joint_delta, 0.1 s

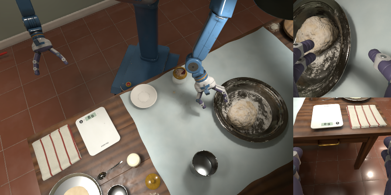R joints 138 56 111 76 -23 -75, 580 -288 187, 65 56 -51, 67 -74 5, 126, tips 0 -75 146, 12 74 147, -12 74 147. L joints 130 43 108 53 49 6, 521 536 121, 29 60 -74, 40 -78 -48, 87, tips 0 52 146, 12 -52 147, -12 -52 146. Torso joints 742. Camera 984 389 997, -41 -17 -90, -29 95 -5

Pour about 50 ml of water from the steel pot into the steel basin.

R499498500503498498500i500500500m500500500 L460489466491474518492t500496500i500505500m500505500
